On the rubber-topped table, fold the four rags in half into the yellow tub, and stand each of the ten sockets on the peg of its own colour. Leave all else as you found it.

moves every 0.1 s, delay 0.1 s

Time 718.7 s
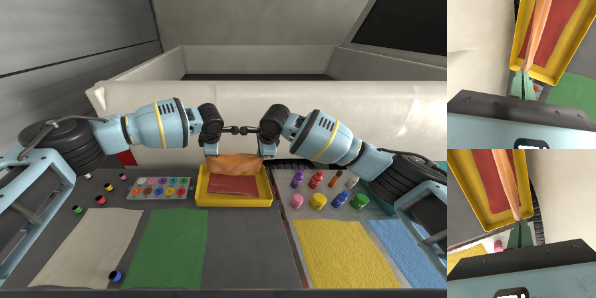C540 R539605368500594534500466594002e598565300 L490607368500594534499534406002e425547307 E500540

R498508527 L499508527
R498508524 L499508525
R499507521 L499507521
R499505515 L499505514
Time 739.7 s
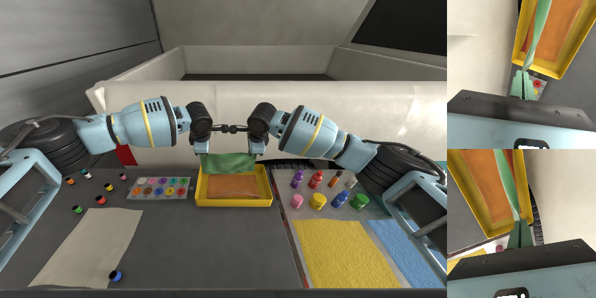C540 R530605368501594534500466594002e590561303 L481606368500594533500533406002e418546306 E500540

R511507524 L511507524
R509506522 L510507522
R508505519 L509506518
R506504513 L506504513
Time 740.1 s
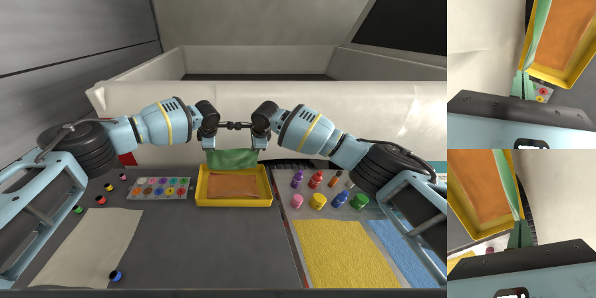C540 R535608378500594534499466594002e588561304 L486609378500594534500534406002e429549308 E500540

R503502507 L504502508500500500500
R502501503
hold
hold
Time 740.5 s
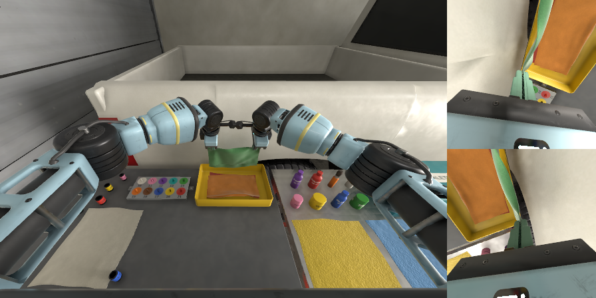C540 R537609382500594534499466594002e586561305 L488610382500594534500534406002e435551308 E500540

R500500500
hold
hold
hold
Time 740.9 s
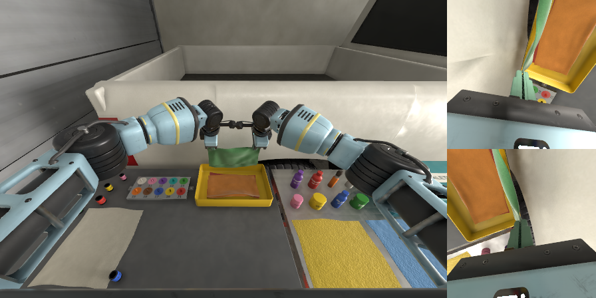C540 R537609382501594534499466594002e586561305 L488610382500594534500534406002e435551308 E500540

hold
hold
hold
hold
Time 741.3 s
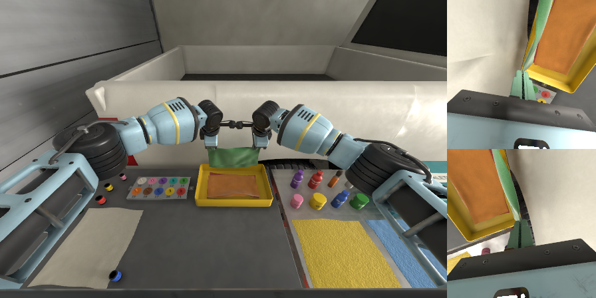C540 R537609382501594534499466594002e586561305 L488610382500594534500534406002e435551308 E500540

hold
hold
hold
hold
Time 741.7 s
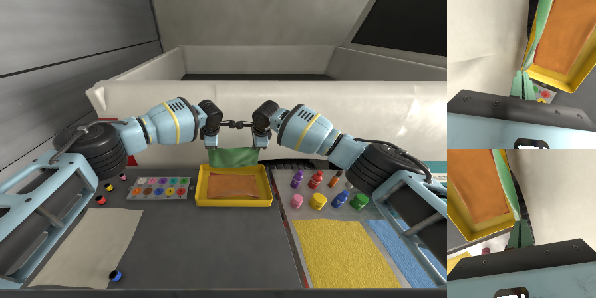C540 R537609382500594534499466594002e586561305 L488610382500594534500534406002e435550308 E500540

hold
hold
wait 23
L500501500
R500502500 L500502500
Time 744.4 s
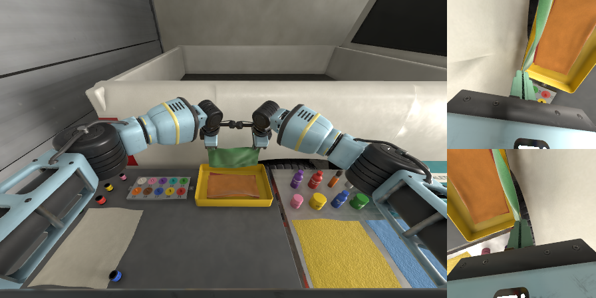C540 R537609382500594534499466594002e586561305 L488610382500594534500534406002e435551308 E500540

R500505500 L500505501
R499509501 L500509501
R499513501 L500513501
R499517500 L499517501e501506501
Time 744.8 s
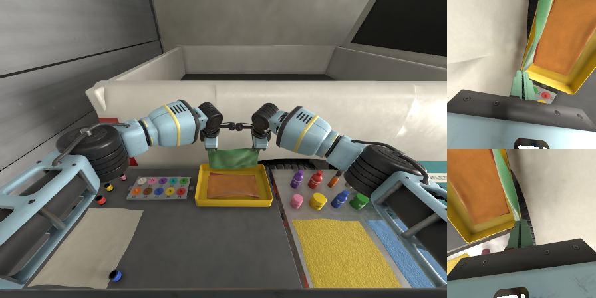C540 R537612383501594534499466594002e585562305 L488613382500594534500534406002e435552308 E500540

R499519500 L499519500e501507500
R499519498 L499519498e499508500
R499517496 L499517496
R500518491 L500517491
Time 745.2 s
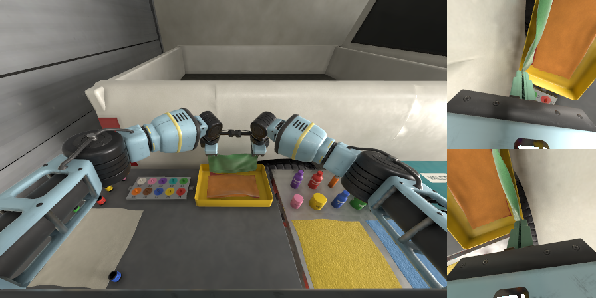C540 R536619382501594534499466594002e585566304 L488621382500594534500534406002e436555308 E500540

R500514488 L500515488
R500513486 L499513487
R500514485 L500513486
R500513485499500500500 L500513485499500500500
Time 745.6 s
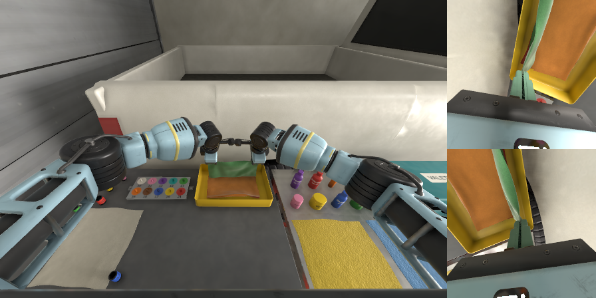C540 R536626376501594534499466594002e588570302 L488627376500594534500534406002e432558308 E500540

R501514485498500500500 L501514485
R500513485 L500513486499500500500
R500514485499500500500 L499513486
R500514486499500500500 L500514486499500500500
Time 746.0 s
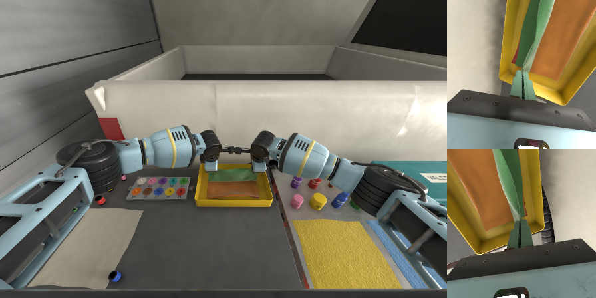C540 R536632370501594533499467594002e591574300 L488633370500595533500533405002e429560307 E500540

R500514487 L501515487
R500515486499500500500 L500515487499500500500
R500515486498500500500 L499514487499500500500
R500515487e505504496 L500514486498500500500
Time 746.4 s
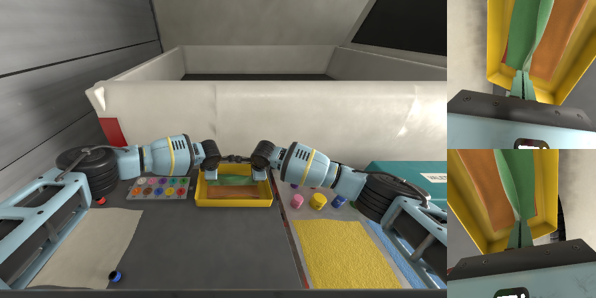C540 R536638364501595531499469595002e594577297 L488640364500595531500531405002e427563306 E500540

R500514487499500500500 L500515486498500500500e499504499
R500514487498500500500 L500515487498500500500
R500515486 L500514487
R500515485498500500500 L500516486498500500500
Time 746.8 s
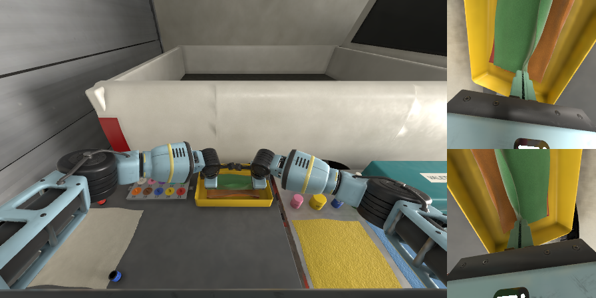C540 R536645358501596529499471596002e595579296 L488646358500596528500528404002e426566306 E500540

R500514486497500500500 L500514486498500500500
R500512487497500500500 L500512488498500500500
R500511488498500500500 L500511489497500500500
R500507492 L500507492
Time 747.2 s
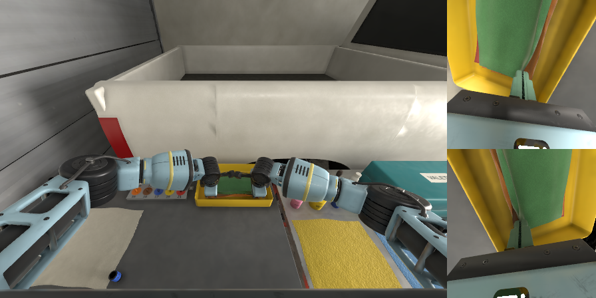C540 R536651352501597525500475597002e597583294 L488652352500597525500525403002e425569305 E500540

R500504495499500500500 L500504495
R500502498 L500502498
hold
hold
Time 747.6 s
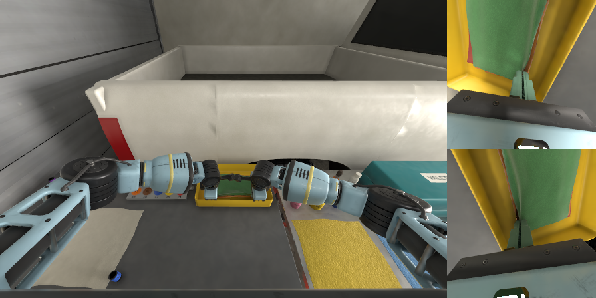C540 R536653350501597524499476597002e597584293 L488654350500597524500524403002e424571304 E500540

hold
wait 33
R500500499498500500500 L500500499498500500500
R501500497496500500500 L500500497495500500500
R501499496493500500500 L500500495493500500500
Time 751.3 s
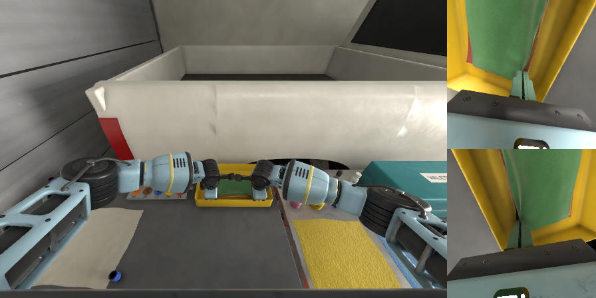C540 R536653350501597523500477597002e597584293 L488654350500597523500523403002e425571304 E500540

R501499495492500500500 L500500494492500500500
R500500496493500500500 L499499495493500500500
R500500497495500500500 L500499497495500500500
R500499498497500500500 L500500498497500500500
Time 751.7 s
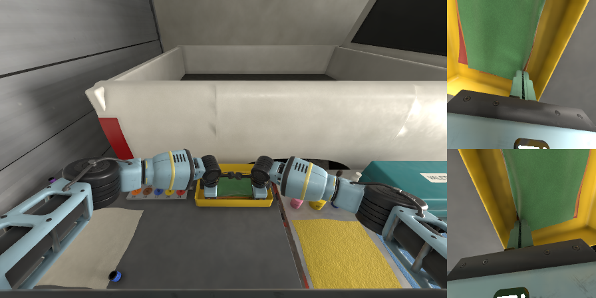C540 R537652348501599512500488599002e595583294 L487654348500599512500512401002e426571304 E500540

hold
hold
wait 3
R500500500500500500514 L500500500500500500514
L500500500499500500500
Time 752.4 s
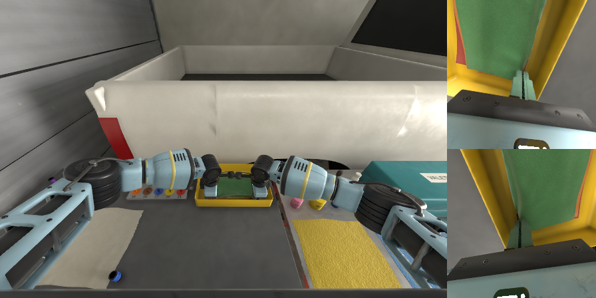C540 R537652348501599511500489599002e595583294 L488654347500599510500510401002e426571304 E500540

R500500499499500500500 L500500499
L500500499499500500500
R500499499499500500500 L500499499499500500500
R500497499 L500496499
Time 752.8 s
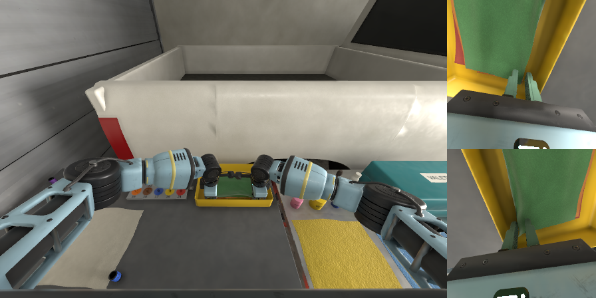C540 R537652347501600510500490600016e595583294 L487654347500600509500509400016e426571304 E500540

R500490500 L500490500
R500483501 L500484501e497488503
R500480501 L500480501
R501479499 L499478500
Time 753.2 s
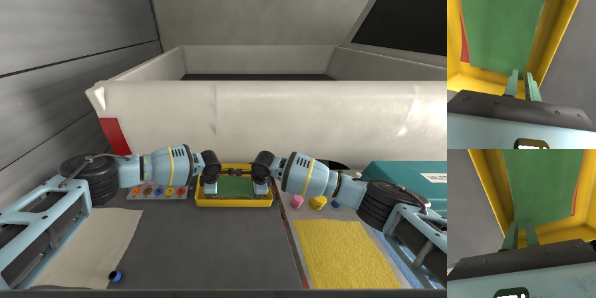C540 R536647347500600509500491600016e596581295 L488648347500600509500509400016e425568305 E500540

R501475499 L500474499
R500473498 L500473497
R500479498e504488503 L500478497
R500486499 L500487498
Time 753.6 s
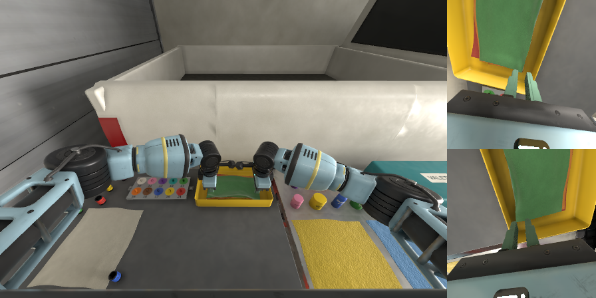C540 R537636347500600509499491600016e598577296 L488637346500600509500509400016e423563306 E500540

R500494499499500500500 L500494500
hold
hold
hold
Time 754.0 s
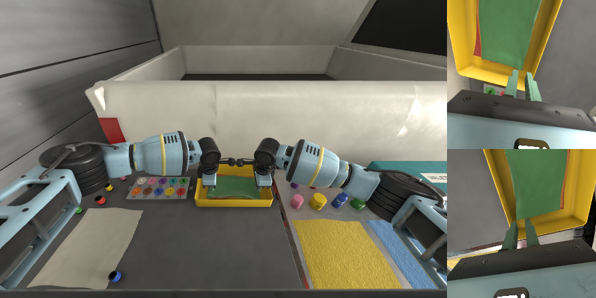C540 R537633346500600509500491600016e598574296 L487635346500600509500509400016e422561306 E500540

B500501500
B500504500
B499508500
B499512500
B498516500
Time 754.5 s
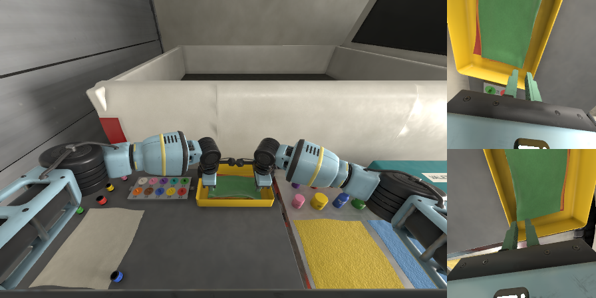C540 R537633346500600509500491600016e599574296 L487635346500600509500509400016e422561306 E500540

B498520500
B498524500
B498527500
B497530500
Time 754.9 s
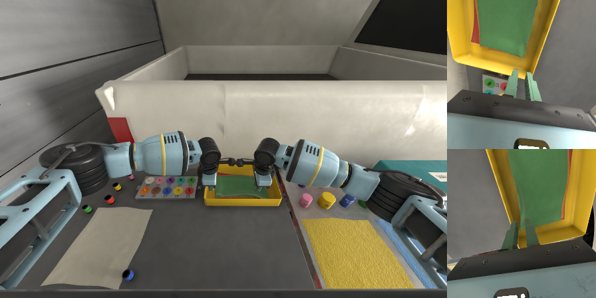C540 R537633346500600509500491600016e598575296 L487635346500600509500509400016e421561306 E500540

B497532500
B497534500
B497535501
B497537501
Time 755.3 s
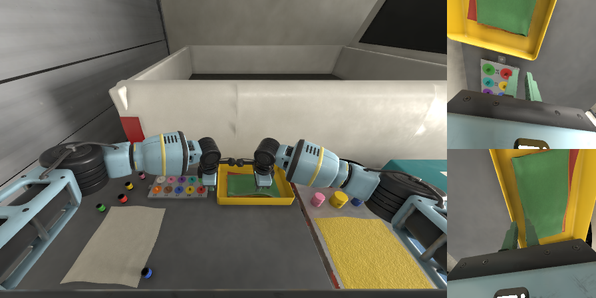C540 R537633346500600509500491600016e600575297 L487635346500600509500509400016e424561306 E500540

B497538500
B496537500
B496537500
B497536500
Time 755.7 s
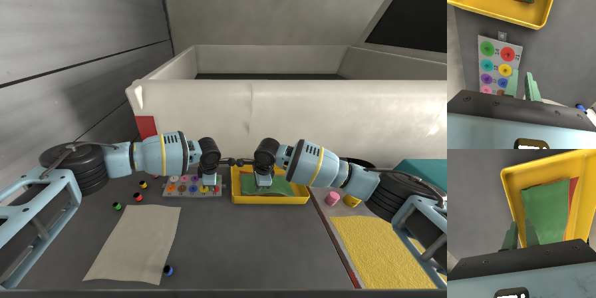C540 R537633346500600509500491600016e601575296 L488635346500600509500509400016e424561306 E500540

B497535500
B497533500
B497531500
B497529500
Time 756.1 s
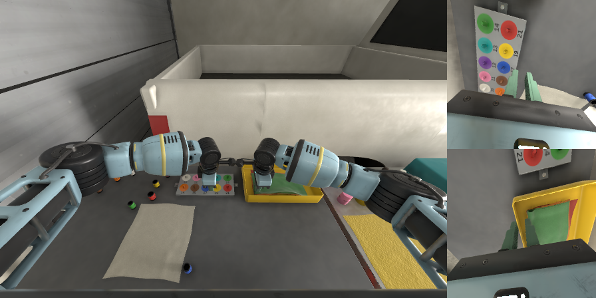C540 R537633346501600509500491600016e600575296 L488635346500600509500509400016e424561306 E500540

B498526500
B498522500
B498518500
B499515500
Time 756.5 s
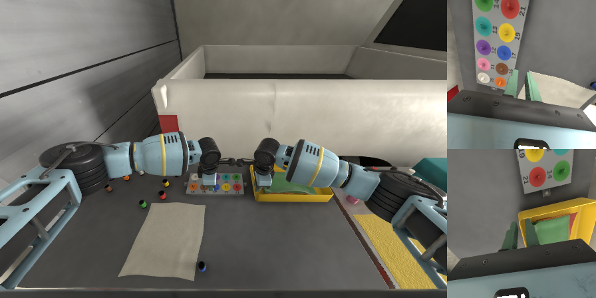C540 R537633346501600509500491600016e600574296 L488635346500600509500509400016e423561306 E500540

B499511500
B499507500
hold
hold
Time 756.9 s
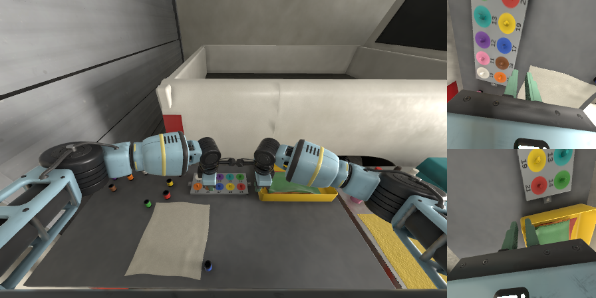C540 R537633346501600509500491600016e599575296 L488635346500600509500509400016e422561306 E500540

R501500500
hold
hold
R494500497500500500540 L494500497500500500540
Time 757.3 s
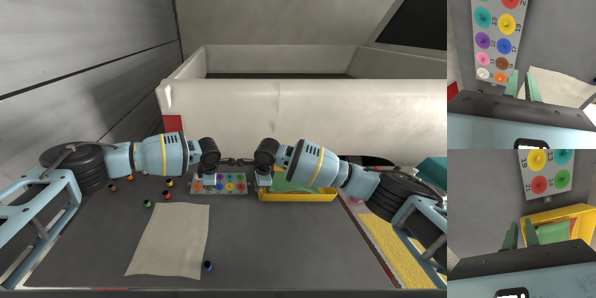C540 R537633346500600509500491600016e598575296 L488635346500600509500509400016e422561306 E500540

R488501493499500500540 L488501493500500500540
R477502487499500500532 L477501487499500500532
R467501482499501500500 L468502483498501500500
R462501479499501500500 L463502480
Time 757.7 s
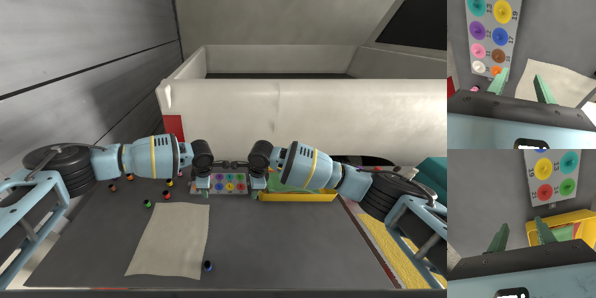C540 R529634342500600507500493600058e595576297 L480635342500600508500508400058e415561304 E500540

R461502477498500500500 L462503478498500500500
R462503477498500500500 L462503478498500500500e464495484
R462504477498501500500 L462504478498501500500
R462505477498501500500 L463505478498501500500
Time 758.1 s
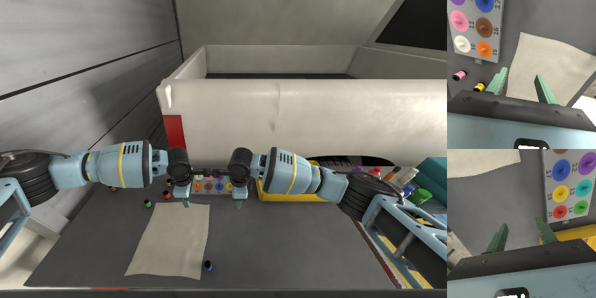C540 R512635332501600505501495600058e585579300 L464636332501600505499505400057e399560298 E500540

R463507476498501500500 L463508477498501501500
R465509475e472507501 L464510476498501501500
R466512474499501500500e472508500 L466512475498501500500
R466513474499501500500e471510497 L467513475
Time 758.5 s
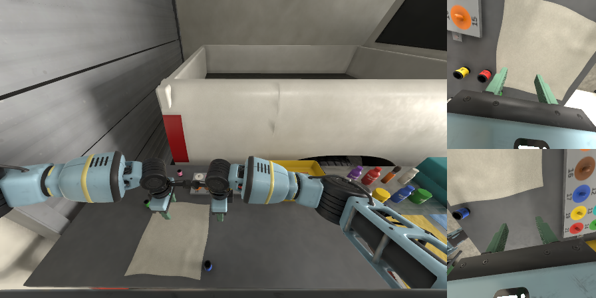C540 R496639322501600503502497600058e572582301 L448640322500600503497503400057e384560288 E500540

R467514474499501500500 L467515475499501500500
R469513475499501501500 L469514476498501500500
R472514475498501500500 L471515476498501501500
R479510482 L479510483
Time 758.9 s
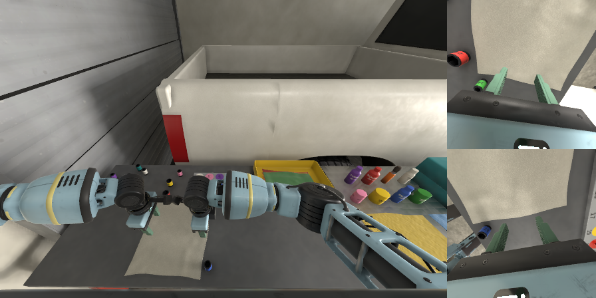C540 R482645310501600501504499600058e559587299 L434646311501600501496501400057e373561277 E500540

R486506489 L486507489499501500500
R494504495500500501500 L494503495
hold
hold
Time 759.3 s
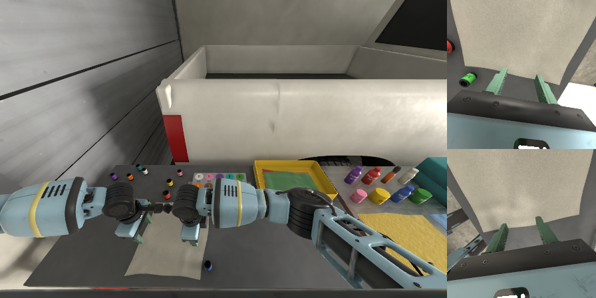C540 R477647306501600500504500600058e553590297 L429649306500600500495500400057e369561270 E500540

hold
R500504501 L500504501
R501509501 L500509501
R502514501 L501515500
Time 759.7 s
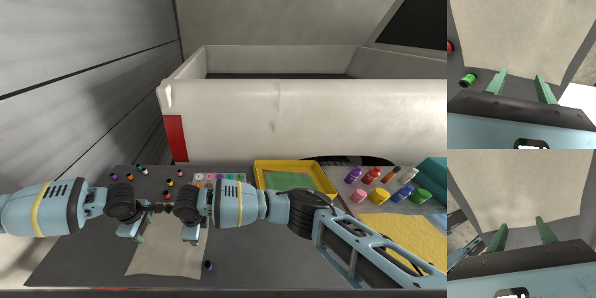C540 R477649306500600500504500600058e553590297 L429650306500600500495500400057e369561271 E500540

R502517502 L501518500e505505506
R502516501 L501516500
R501513500 L500512501
R501509500 L500509500
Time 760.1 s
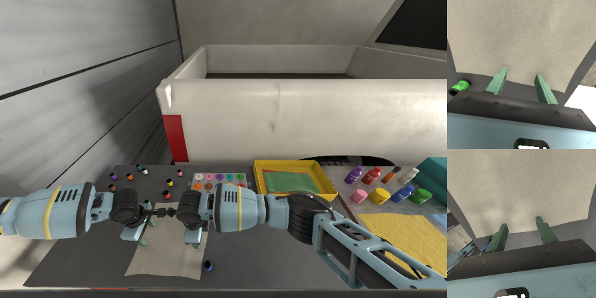C540 R478655306500600500504500600058e553593295 L429657306500600500495500400057e371564272 E500540

R500507500 L500508499
R499506500 L500506500
R500504500 L500504501
R500502500
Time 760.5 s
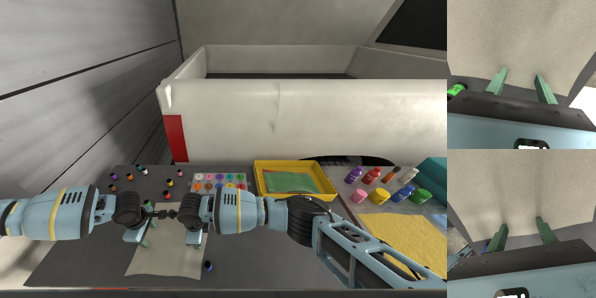C540 R478658307500600500504500600058e553594294 L429660306500600499495499400058e371565273 E500540

hold
hold
R500502500500500500497 L500502501501500500497
hold
hold
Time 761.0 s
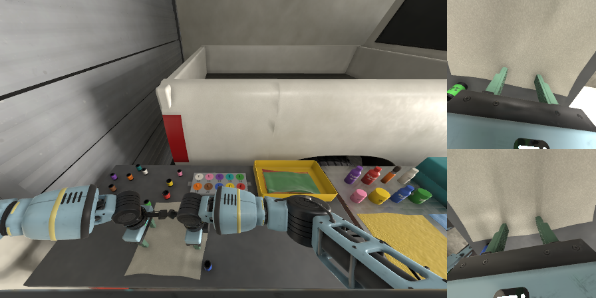C540 R478658307500600500504500600058e553594294 L429660306500600500495500400056e372566273 E500540

R500502500500500500497 L500503501500500500497
hold
R500502501500500500497 L500502501501500499497
hold
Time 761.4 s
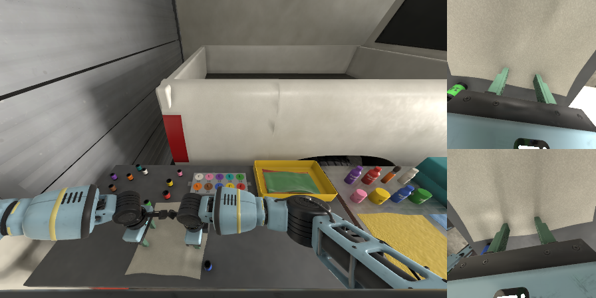C540 R478658307500600500504500600053e553594294 L429660306500600499495499400053e372566274 E500540

R500502501500500500497 L500503501500500500497
hold
R500502501500501500497 L500502501501500500497
hold
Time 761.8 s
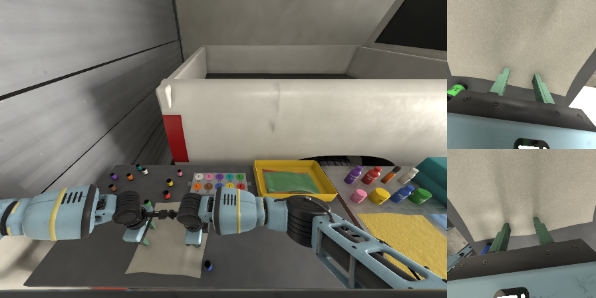C540 R478658307500600500504500600048e553594294 L429660306500600499495499400048e372566274 E500540

R501502500500500500497 L499503501500500500497
hold
R501502501500500500497 L499502501500499500497
hold
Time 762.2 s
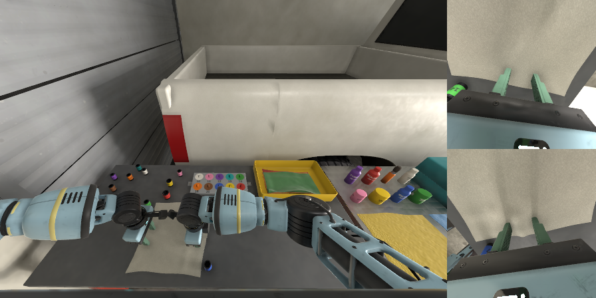C540 R478658307500600500504500600043e553594294 L429660306500600499495499400044e372566274 E500540

R501502501500500500497 L499503500501500500497
hold
R500502501500500500497 L499503500500500500497
hold
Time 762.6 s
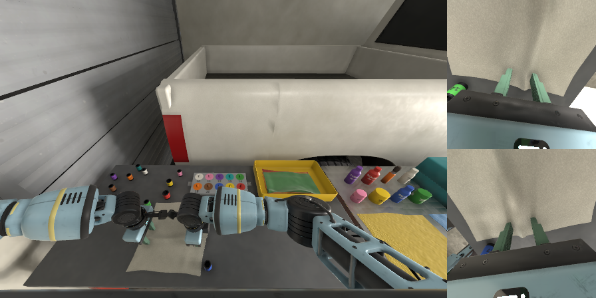C540 R478658307500600500504500600038e553594294 L429659306500600500495500400039e371566273 E500540

R500502501500500499497 L499503501500500500497
hold
R501502501500500500497 L500502501500500500497
hold
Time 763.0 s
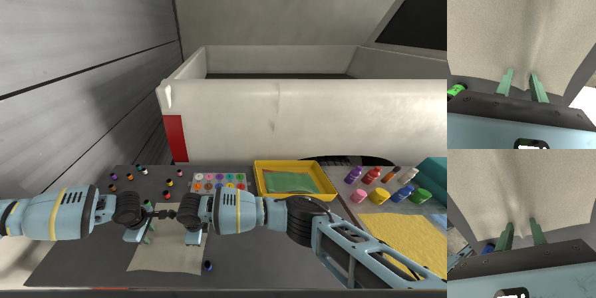C540 R478658307501600500504500600034e552594294 L429660306500600499495499400034e371566273 E500540

R501502500500500500497 L499503501501500500497
hold
R500502501500501500497 L499503500500500500497
hold
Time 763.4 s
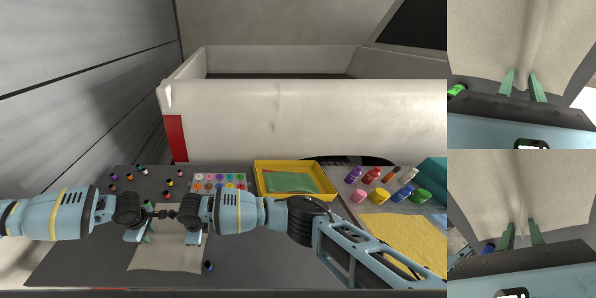C540 R478658307500600500504500600028e553594294 L429659307500600500495500400030e371566273 E500540

R501502501500500500497 L499503501500500500497
hold
R501502501500500500497 L500502501500500500497
hold
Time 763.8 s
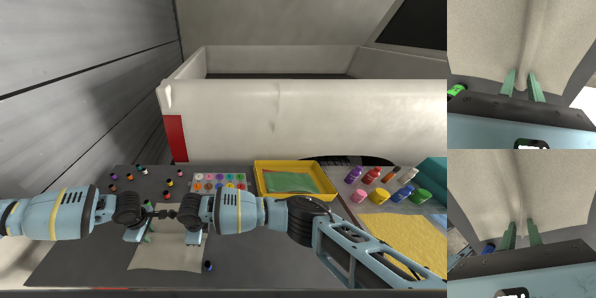C540 R478658307500600500504500600024e553594294 L429660306500600499495499400026e372566273 E500540

R501502501500500499497 L499503500501500500497
hold
R500502500500500500497 L499503500500500500497
hold
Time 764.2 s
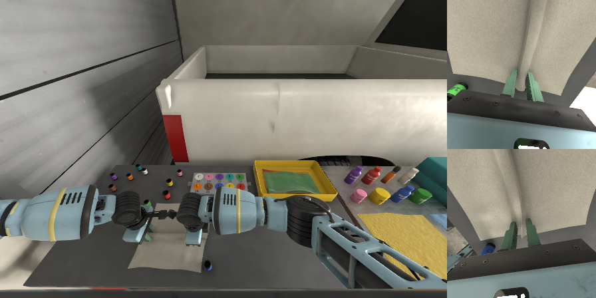C540 R478658307501600500504500600019e552594294 L429659307500600500495500400021e371566273 E500540

R500502501500500500497 L500503501500500500497
hold
R501502501500500500497 L499502501500500500497
hold
